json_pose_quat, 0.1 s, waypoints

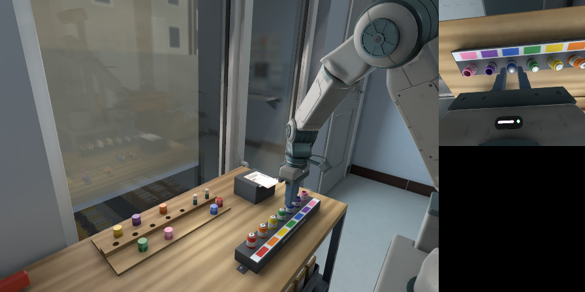R -42 -396 79, 1 -1 -100, 100 0 1, 24. Base. Camera 610 -119 485, -70 -63 -33, -67 74 2
{"arm": {"position": [-0.042, -0.396, 0.079], "rotation": [0.005, 0.707, 0.707, 0.000], "gripper": 0.024}, "base": [0.000, 0.000, 0.000]}

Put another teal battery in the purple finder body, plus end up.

{"arm": {"position": [-0.035, -0.404, 0.099], "rotation": [0.005, 0.707, 0.707, -0.001]}, "base": [0.000, 0.000, -0.001]}
